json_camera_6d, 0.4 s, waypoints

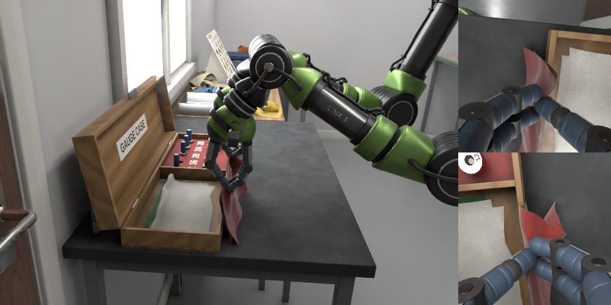R 9 -4 950, -1 93 36, 100 3 -5, 0, tips 0 -7 146, 12 4 146, -12 5 147. L 3 57 792, -2 93 36, -100 -4 5, 0, tips 0 10 147, 12 -2 147, -12 -2 147. Base. Camera 464, 3 -93 -36
{"right": {"position": [0.009, -0.004, 0.950], "rotation": [0.056, -0.362, 0.930, 0.998, 0.031, -0.048], "gripper": 0.000, "thumb": [0.000, -0.007, 0.146], "index": [0.012, 0.004, 0.146], "middle": [-0.012, 0.005, 0.147]}, "left": {"position": [0.003, 0.057, 0.792], "rotation": [-0.060, 0.361, -0.931, -0.998, -0.037, 0.050], "gripper": 0.000, "thumb": [0.000, 0.010, 0.147], "index": [0.012, -0.002, 0.147], "middle": [-0.012, -0.002, 0.147]}, "base": [0.000, 0.000, 0.000]}

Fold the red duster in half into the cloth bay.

{"right": {"position": [-0.028, 0.003, 0.955], "rotation": [0.048, -0.362, 0.931, 0.999, 0.036, -0.038], "gripper": 0.000, "thumb": [0.000, 0.003, 0.142], "index": [0.012, -0.002, 0.144], "middle": [-0.012, -0.004, 0.143]}, "left": {"position": [-0.034, 0.065, 0.798], "rotation": [-0.051, 0.365, -0.930, -0.998, -0.040, 0.039], "gripper": 0.000, "thumb": [0.000, -0.003, 0.142], "index": [0.012, 0.005, 0.144], "middle": [-0.012, 0.006, 0.144]}, "base": [0.000, 0.000, 0.000]}
